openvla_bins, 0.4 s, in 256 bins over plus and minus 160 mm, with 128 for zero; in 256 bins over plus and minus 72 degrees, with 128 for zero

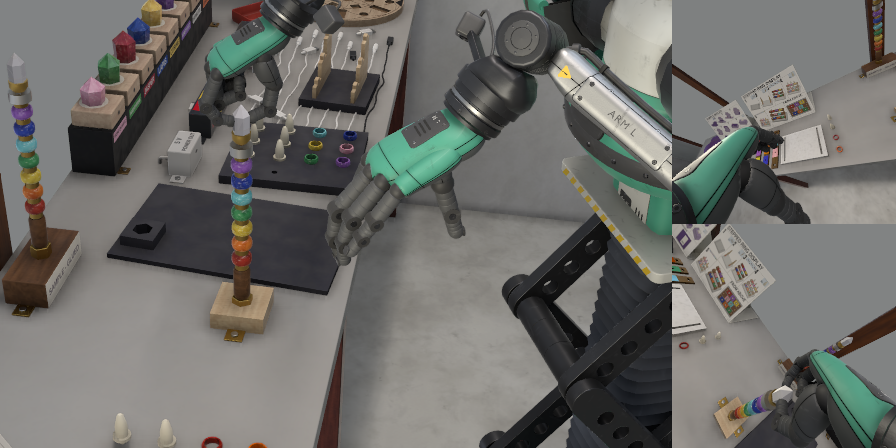R -121 -124 1369, -4 84 54, -96 12 -26, 7, tips 17 30 108, 19 60 109, 7 45 63, -10 43 56, -22 42 51. L 59 9 1043, -3 84 55, 97 -10 21, 96, tips 15 12 123, 21 -106 124, 4 -106 125, -13 -107 122, -28 -104 102. Base. Camera 1751, 4 -84 -55

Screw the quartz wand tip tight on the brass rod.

129 128 128 128 137 133 0 128 128 128 128 128 128 128 128 128 128 128 128 128 128 128 128 128 128 128 128 128 255 128 128 128 128 128 128 128 128 128 128 128 128 128 128 128 128 128 128
